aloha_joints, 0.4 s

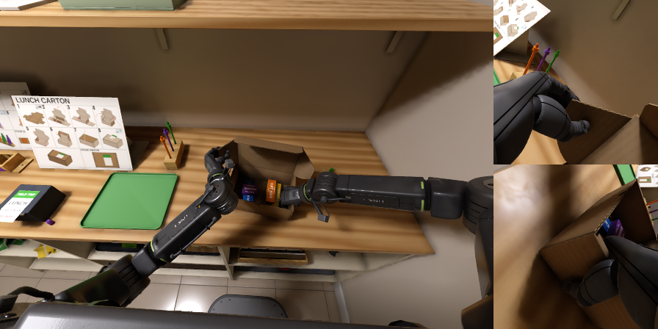R joints 75 48 -113 105 -115 29 157, 456 -139 17, 25 -17 -95, 9 98 -15, 3, tips 15 32 102, 18 48 104, 4 47 104, -10 45 101, -23 47 92. L joints 15 19 -43 114 -43 -72 144, 554 103 188, 89 -38 -27, -39 -92 0, 13, tips 13 -27 104, 17 -53 106, 3 -53 105, -11 -56 103, -24 -54 92. Torso joints 847. Base. Head 3 50. Camera 127 4 633, 64 3 -77, 5 -100 0
[0.266, 0.331, -0.754, 1.991, -0.753, -1.264, 2.513, 0.16, 0.013, -0.027, 0.104, 0.017, -0.053, 0.106, 0.003, -0.053, 0.105, -0.011, -0.056, 0.103, -0.024, -0.054, 0.092, 1.303, 0.832, -1.971, 1.829, -2.011, 0.506, 2.737, 0.04, 0.015, 0.032, 0.102, 0.018, 0.048, 0.104, 0.004, 0.047, 0.104, -0.010, 0.045, 0.101, -0.023, 0.047, 0.092, 0.847, 0.000, 0.000, 0.000, 0.053, 0.872]

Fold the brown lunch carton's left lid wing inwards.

[0.175, 0.282, -0.697, 2.063, -0.791, -1.216, 2.428, 0.17, 0.013, -0.026, 0.105, 0.018, -0.051, 0.105, 0.003, -0.053, 0.105, -0.011, -0.049, 0.101, -0.023, -0.053, 0.092, 1.293, 0.822, -1.975, 1.812, -2.021, 0.507, 2.742, 0.00, 0.019, 0.067, 0.078, 0.016, 0.026, 0.093, 0.004, 0.038, 0.099, -0.010, 0.041, 0.099, -0.023, 0.047, 0.092, 0.846, 0.000, 0.000, 0.000, 0.053, 0.872]
